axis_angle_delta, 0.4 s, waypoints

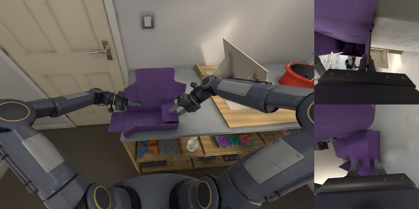R 422 -129 75, 6 58 -81, -2 -82 -58, 45. L 512 65 62, -1 -94 -34, 100 1 -4, 3. Base. Head -4 48. Camera 50 -6 560, 67 -5 -74, -8 -100 0

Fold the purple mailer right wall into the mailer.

right position: 0.2 0.6 -0.9; rotation: -0.96 -0.27 -0.12 18.5
left position: 0.0 -0.1 -0.6; rotation: 0.26 -0.49 0.83 0.8; gripper: 0.0
base: 0.0 0.0 0.0
